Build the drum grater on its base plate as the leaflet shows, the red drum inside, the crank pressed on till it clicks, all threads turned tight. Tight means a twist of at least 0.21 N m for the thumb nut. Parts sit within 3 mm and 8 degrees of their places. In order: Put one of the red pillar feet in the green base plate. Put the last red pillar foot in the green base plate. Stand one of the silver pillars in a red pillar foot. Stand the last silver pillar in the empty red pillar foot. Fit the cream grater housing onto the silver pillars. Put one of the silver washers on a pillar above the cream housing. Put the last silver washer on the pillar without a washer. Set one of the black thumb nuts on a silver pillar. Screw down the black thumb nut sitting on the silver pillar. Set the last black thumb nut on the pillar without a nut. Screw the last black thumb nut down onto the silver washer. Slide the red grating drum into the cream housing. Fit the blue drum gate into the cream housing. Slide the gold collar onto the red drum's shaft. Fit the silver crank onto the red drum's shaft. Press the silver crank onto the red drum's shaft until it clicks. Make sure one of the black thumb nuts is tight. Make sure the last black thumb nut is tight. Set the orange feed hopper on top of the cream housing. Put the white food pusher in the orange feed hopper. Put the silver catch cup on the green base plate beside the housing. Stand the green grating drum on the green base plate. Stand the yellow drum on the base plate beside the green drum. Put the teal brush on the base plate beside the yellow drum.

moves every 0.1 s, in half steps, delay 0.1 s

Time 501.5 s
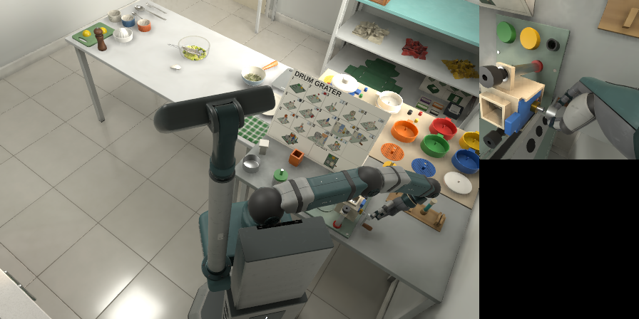C552 R646805427411524462517596522010t515529624i516563625m507545563e611730415

R492498504499500497500
R494500504
R494498504
R494500504499500502500
R495500502
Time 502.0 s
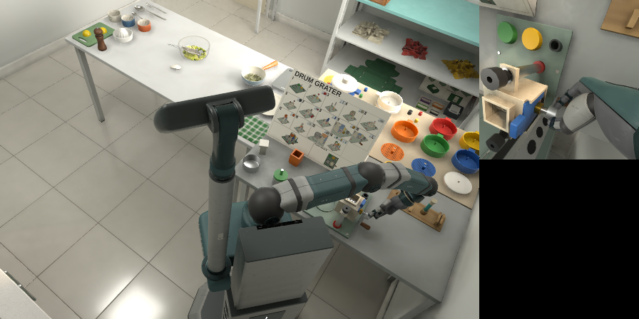C552 R645805428411526462519596521010t514529624i516563625m507545563e610725416

R495500502
hold
Rt505515496i502483494
hold
hold
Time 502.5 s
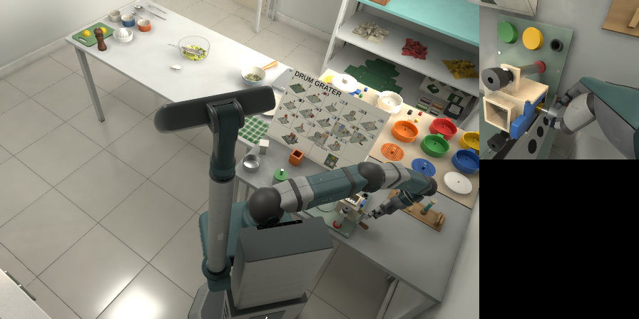C552 R644805428411525462518596521009t513529624i516563625m507545563e610725416

hold
R497498501
hold
R499500504
hold
